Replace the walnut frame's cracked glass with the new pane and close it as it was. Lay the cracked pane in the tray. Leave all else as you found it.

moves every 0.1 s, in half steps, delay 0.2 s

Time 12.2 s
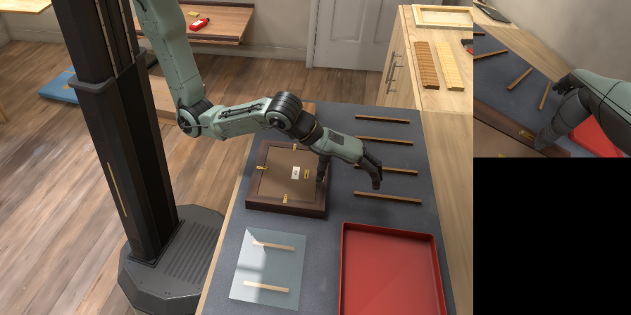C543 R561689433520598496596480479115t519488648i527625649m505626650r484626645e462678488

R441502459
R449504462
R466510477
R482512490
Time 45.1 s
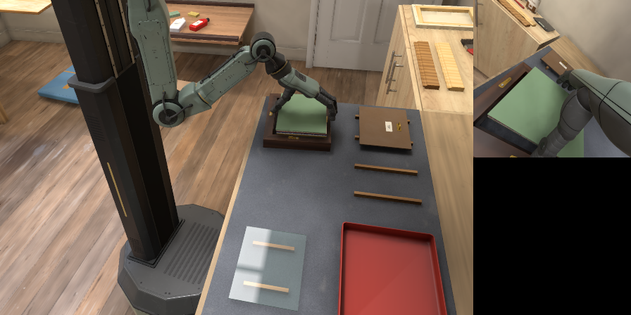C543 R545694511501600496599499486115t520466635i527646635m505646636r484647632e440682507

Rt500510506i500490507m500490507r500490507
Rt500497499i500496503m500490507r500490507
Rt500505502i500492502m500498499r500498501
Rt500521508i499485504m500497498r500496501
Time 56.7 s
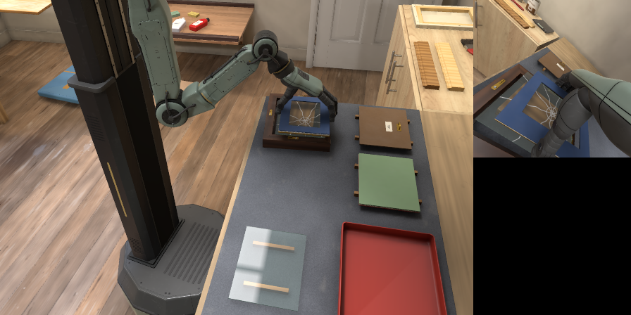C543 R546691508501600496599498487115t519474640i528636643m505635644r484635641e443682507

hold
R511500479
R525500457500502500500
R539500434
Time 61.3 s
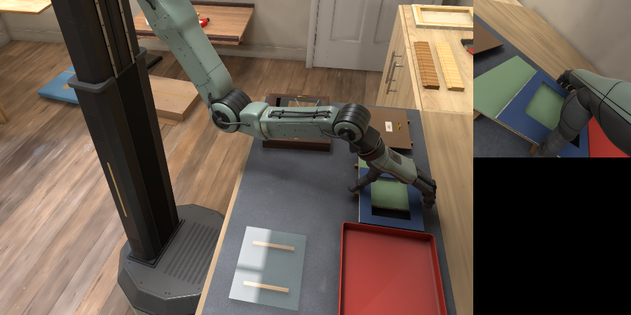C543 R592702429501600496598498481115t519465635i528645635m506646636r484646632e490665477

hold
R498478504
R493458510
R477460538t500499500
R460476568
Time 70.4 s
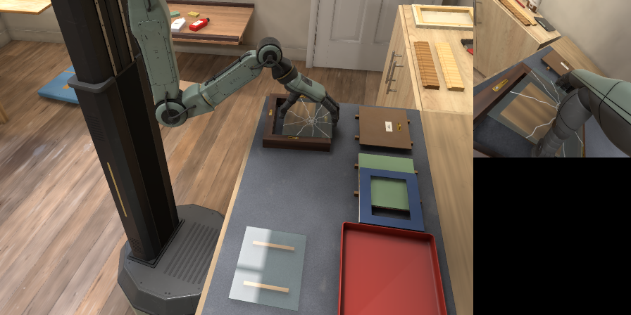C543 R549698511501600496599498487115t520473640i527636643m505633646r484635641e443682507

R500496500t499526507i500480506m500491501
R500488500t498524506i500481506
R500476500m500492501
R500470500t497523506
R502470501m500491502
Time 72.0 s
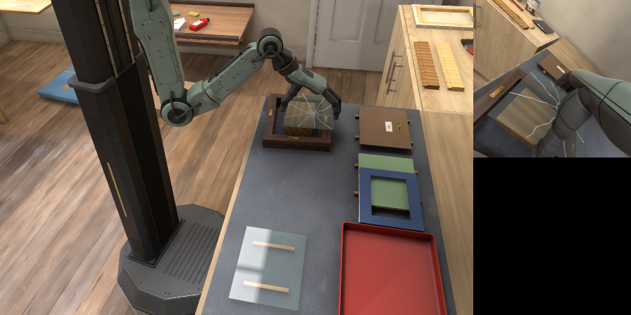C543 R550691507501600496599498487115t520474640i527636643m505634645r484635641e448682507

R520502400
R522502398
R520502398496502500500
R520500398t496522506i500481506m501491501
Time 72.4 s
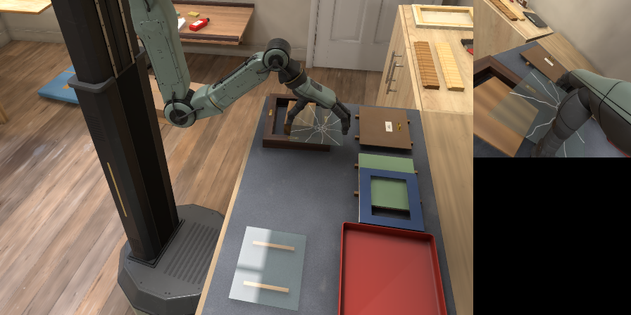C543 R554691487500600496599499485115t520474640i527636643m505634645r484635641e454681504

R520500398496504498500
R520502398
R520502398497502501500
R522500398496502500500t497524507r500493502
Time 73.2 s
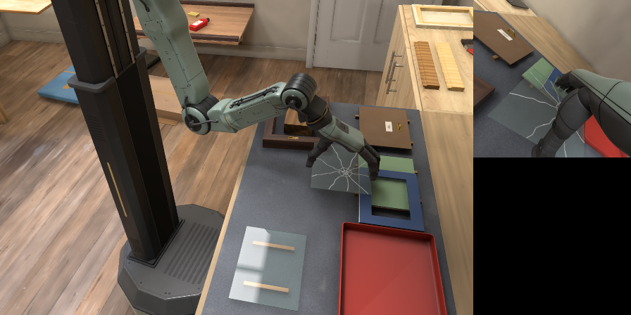C543 R564693438499600492598499482115t519474640i528636643m506634645r484635641e472676486

R522500400496502498500
R520500398496504498500
R520500398
R522500398496502500500
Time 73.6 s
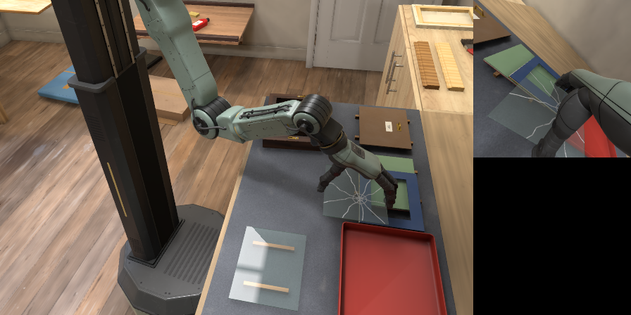C543 R568693418499600491598499481115t518474640i528636643m506634645r484635641e479669474

R522502400496502500500
R522502400496502498500t499524507m500492502
R522500400496502498500
R522500405496502500500
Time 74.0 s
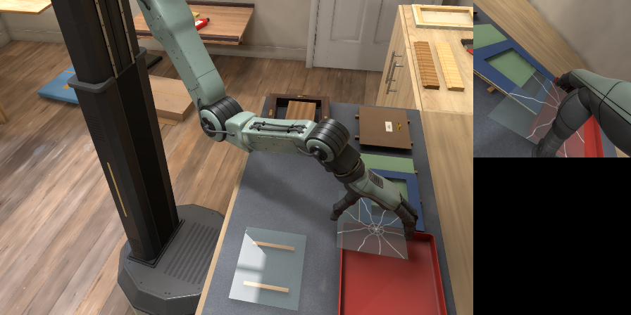C543 R573694395498599490598499479115t518474640i528636643m506634645r484635641e486659460

R518500423
R513498445496502498500
R507498473t499523506i500482506
R504498495
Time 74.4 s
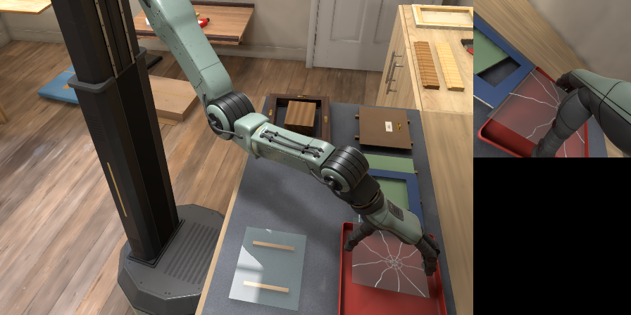C543 R576694375498599489598500478115t519473640i528636643m506634645r484635641e492647448

hold
hold
hold
hold
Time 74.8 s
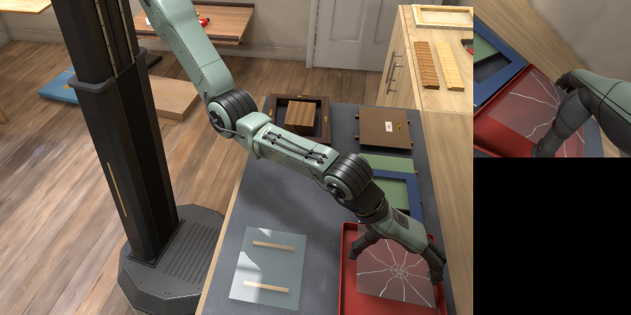C543 R577694373498599488597499478115t520474640i528637643m506634645r484635641e492646448

R500510500500502500500
R498522499
R498532499
R498534499
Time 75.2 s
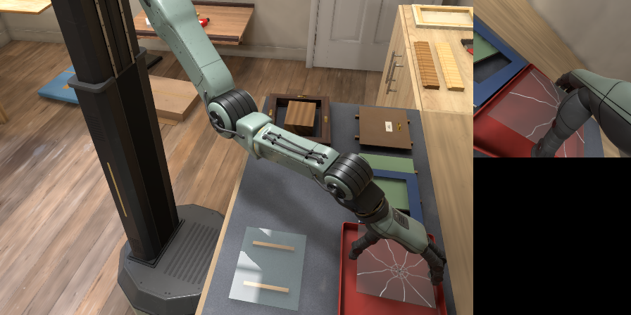C543 R577696373498599488597499477115t520474640i528637643m506634645r484635641e492647448

R498528499t497522506m500492501r500492503
R498520499
hold
R499502502
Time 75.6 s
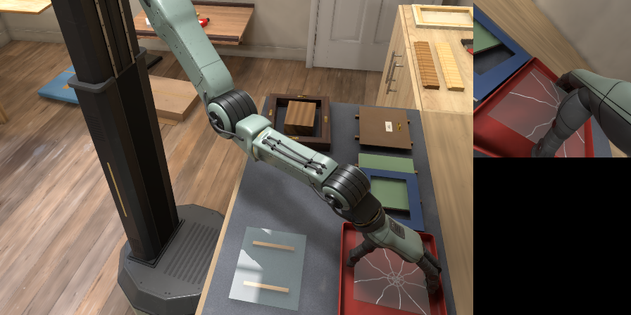C543 R577703373498599488597499477115t520474640i528637643m506635645r484635641e492647448

Rt496523506i500481506r500491503
hold
R500500500t499520507i500485505m500493501r500493502
Rt499506502i500495502m500498500r500498501
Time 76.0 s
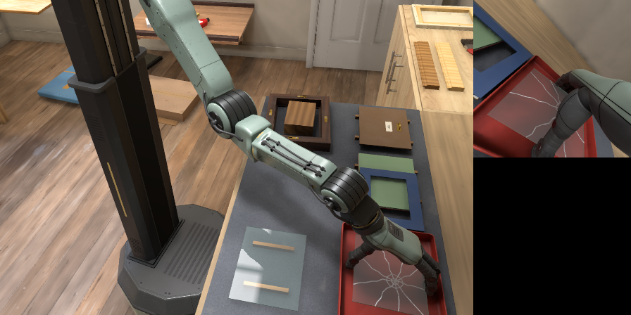C543 R577703373499599488597498477115t520474640i528637643m505635645r484635641e492647448

Rt501500500i500501500m500501500r500501500
Rt500500499i500501499r500501499
Rt497499499m500500499r500501499
Rt497499499i500500499m500500499r500501499
Rt500497498i500503498m500503497r500503498
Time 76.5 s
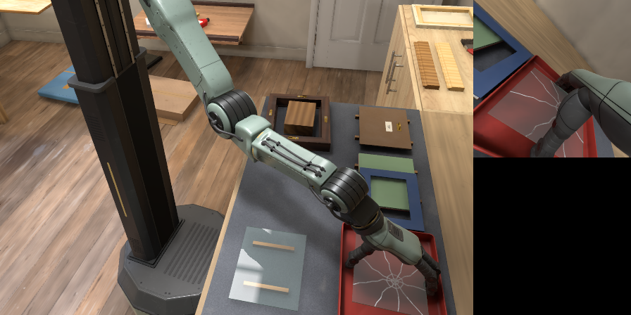C543 R577703373499599488597498477115t520472639i528638642m505636645r484637640e492647448

Rt501496497i500505496m500507495r500507495
Rt501498499r500505495
Ri499501499m500503498r500503497
Rt500501501
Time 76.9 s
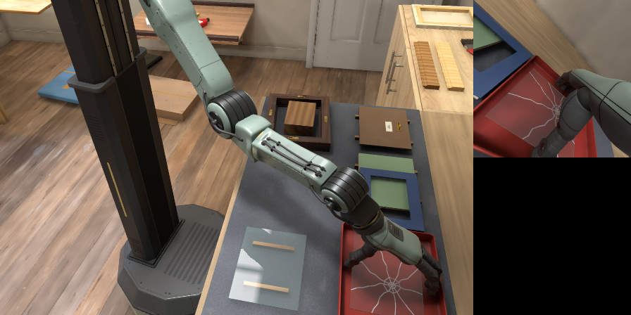C543 R577703373498599488597499477115t520469637i528642639m505641640r484642636e492647448

Rt500501500
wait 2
R500478500t500499499i500501499m500501499
R496460500r500501499
R471458507503500499500t500497499i500502498m500502498r500502498
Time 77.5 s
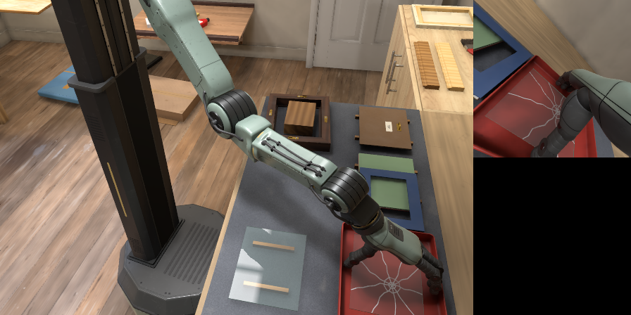C543 R577703373498599488597499477115t520470637i527642639m505642639r484643635e492647448

R442468514504500500500t499498499i500501499m500501499r500501499
R420482518504498500500t499497499i500501499m500501499r500502499
R410496522507498499500t500498499i500501499m500501499
R405502522509498500500r500501499
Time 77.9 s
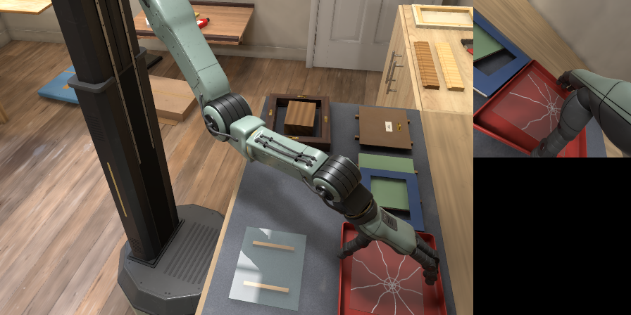C543 R568694375499599489597498477115t520469637i527644637m505644638r483645633e485654451

R404502521509498500500t500498499i500501499m500501499r500501499
R404504521508498501500i500501499m500501499
R404504521508498501500t500499499i500502499m500502499r500501499
R405502522509498500500i500501499
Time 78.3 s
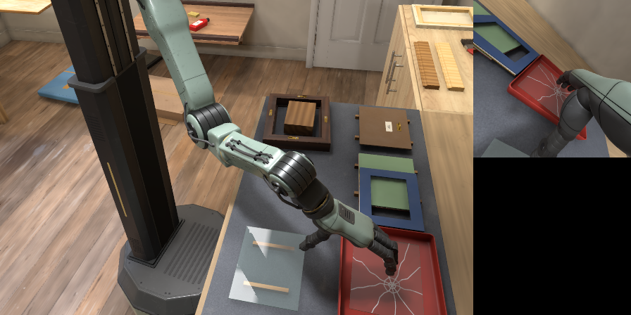C543 R545695381501600494598498479115t519466635i527645636m505646636r483646632e472663456

R405504522509498500500
R408512521508498501500
R413520519506498501500
R435522515506498501500
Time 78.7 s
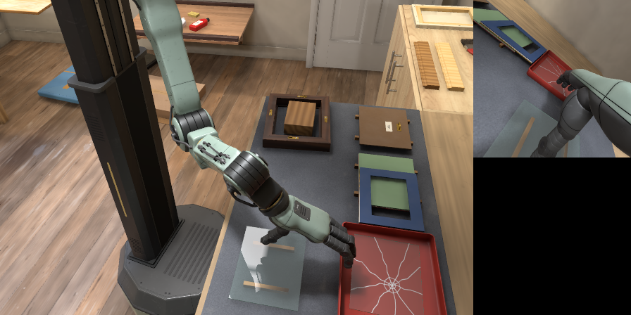C543 R527695385502600499598498480115t520465635i527646635m505647636r483647631e461669462

R457522510
R479514504
hold
hold
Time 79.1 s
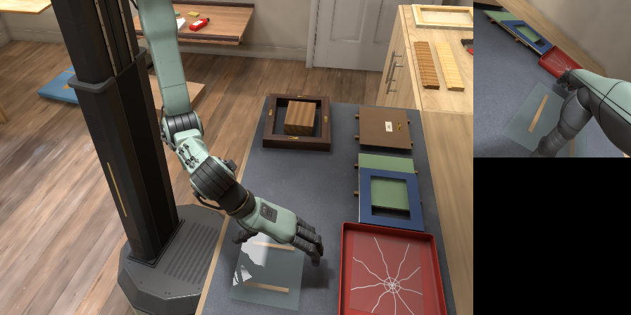C543 R514700388502600502598498481115t520465635i527646635m505647636r483647631e456672465

hold
hold
R500510500
R498520499
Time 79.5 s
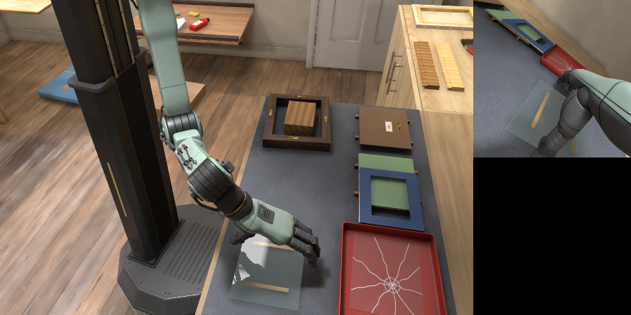C543 R514700388502600502598499481115t520465635i527646635m505647636r483647631e456672465

R498524499
R500520500
R500512500
hold
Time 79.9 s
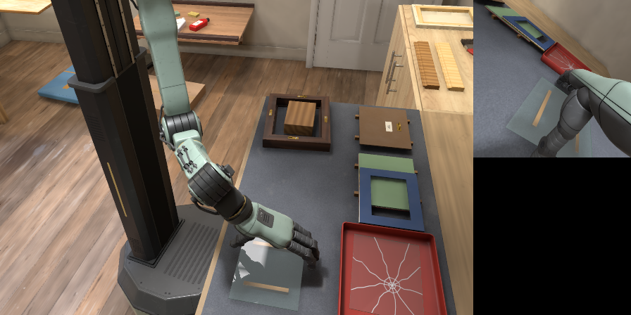C543 R514704388502600502598499481115t520465635i527646635m505647636r483647631e456672466

hold
Rt500501501i500499501m500497502r500499501
Rt500505503i500495504m500494505r500495504
Rt500508505i500492507m500491507r500492507
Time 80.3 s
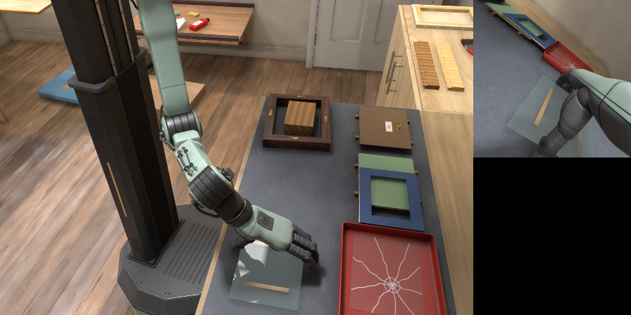C543 R514705388502600502598499481115t520466635i527646635m505646636r483647631e456672466

Rt500510506i500490508m500490507r500490508
Rt500506504i500495504m500494504r500495504
Rt500494496i500498500m500493503r500495503
Rt500505501i500490503m500495500
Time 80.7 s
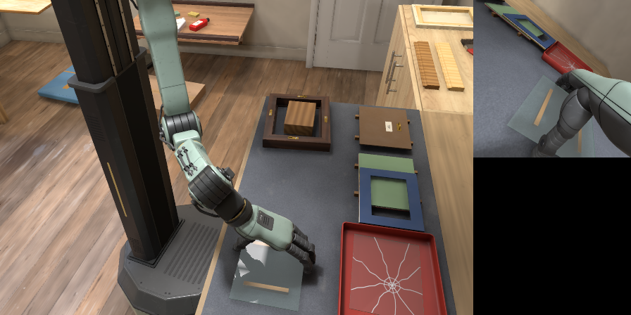C543 R514704388502600502598498481115t520472640i527639642m505638643r483638639e456672466

Rt500522508i500483506m500491501r500495502
Rt501534512i499478507m500487502r501493502
Rt501532510i499478506m500489502
Rt501535509i499474508m500486504r500493502
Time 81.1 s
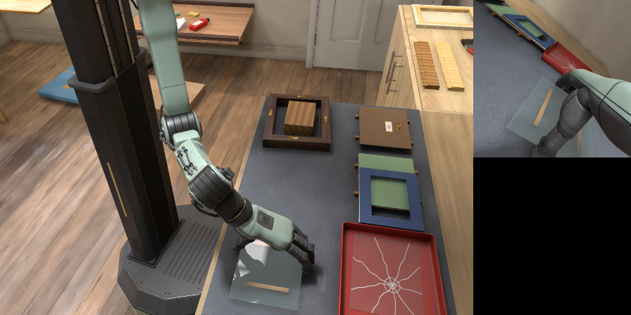C543 R514704388502600502598499481115t520473640i527636643m505635643r484635641e456672466

hold
Rt499535508
Rt498534508
Rt498531508i500477506m501488502
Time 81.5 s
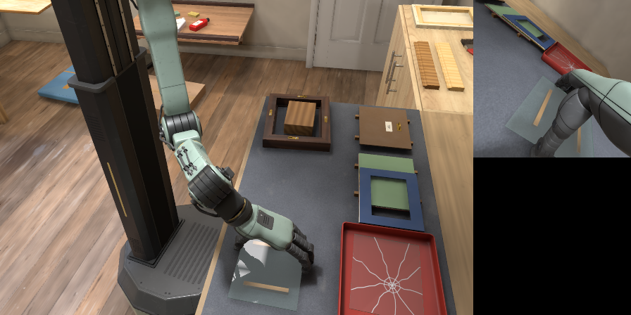C543 R514704388503600502598498481115t521473640i527635644m505634645r483633641e456672466

R500504500t497528507i500479506m501489502r501495502
R500500500t497526507m501490502
R500492500t497524507i500480506
R500480500t497523507i500481506
R500472500t497522507m500491502r500494502
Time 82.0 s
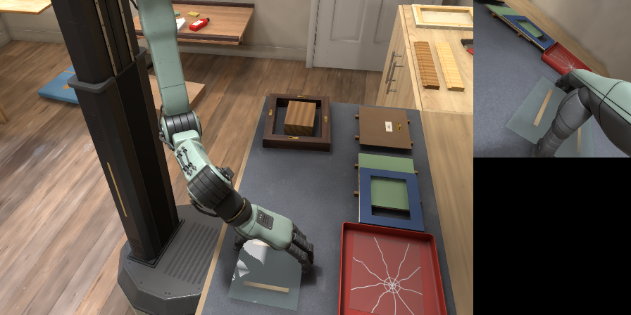C543 R514704388502600502598498481115t521473640i527635644m505634645r484634641e456672466

R500480500500500500500t497522506i500482505
Rt497521506i500483505
Rt497520506i500484505
R500498500t496519505r501494502
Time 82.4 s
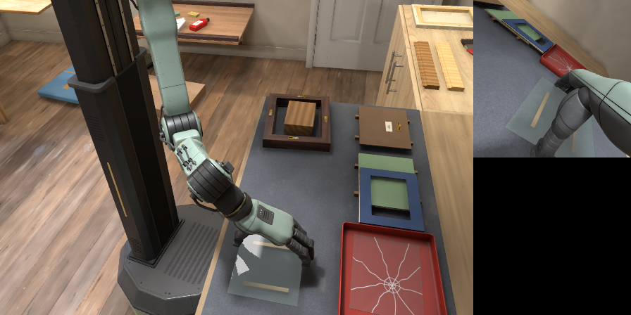C543 R514700388502600502598498481115t520473640i527635644m505634645r483634641e456672465

Rm500492501
Rt496518505
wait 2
R506496522
R512494549
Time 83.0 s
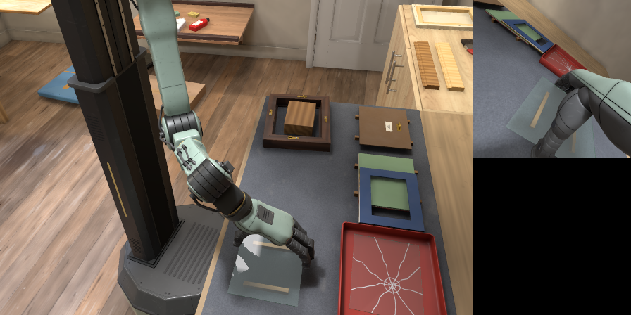C543 R514700388502600502598499481115t520473640i527635644m505635645r484634641e456672464

R516494574m501490502r500493502
R519492591500498500500
R522490599
R522490601500498500500
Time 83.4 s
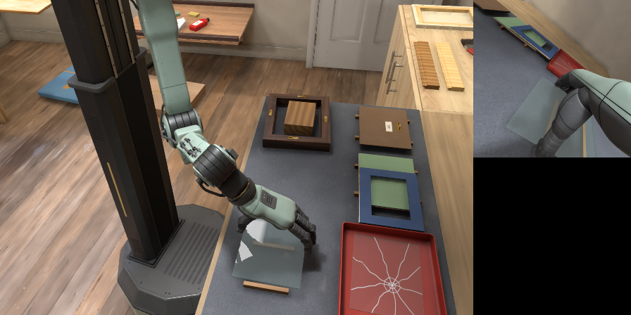C543 R517699403502600502598498481115t520473640i527635644m506635645r484634641e455676475

R522492601
R522492601502496501500
R522490599
R522490599
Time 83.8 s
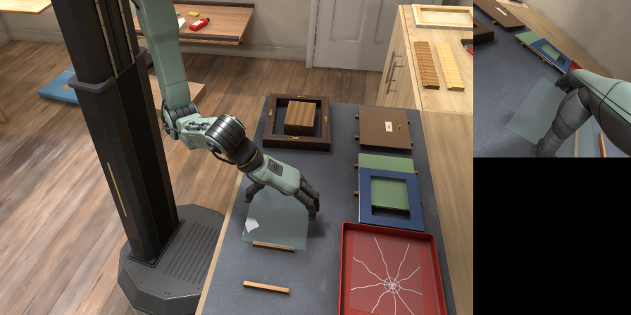C543 R522697425501600502598499483115t520473640i527635644m506635645r484634641e452680490

R522492601501498498500
R522492601
R522490601
R522490599502498501500
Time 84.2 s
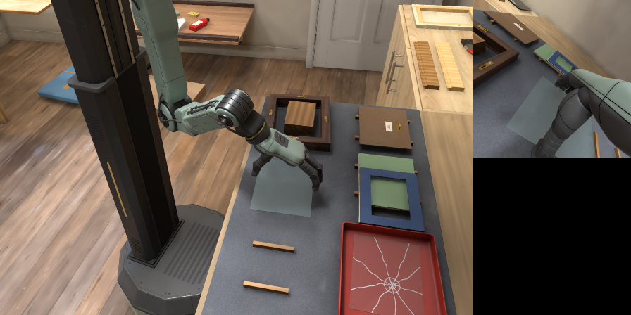C543 R527695448502600501599498484115t520473640i527635644m506635645r484634641e446682502

R522490599
R522492599501496498500
R521494598t497517505r501492503
R521492596
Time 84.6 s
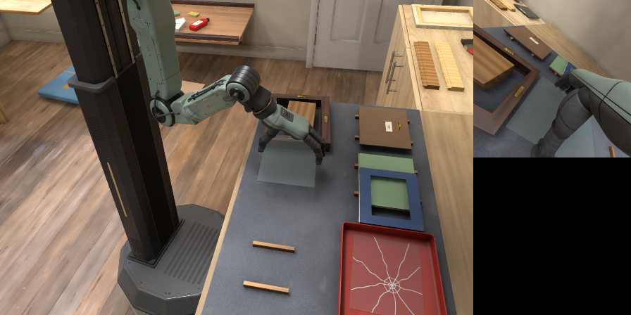C543 R532693470502600501599499485115t520473640i527635644m506635645r484634641e440682509

R520494594502498501500
R521498592r500491503
R521498592503498499500
R519498591
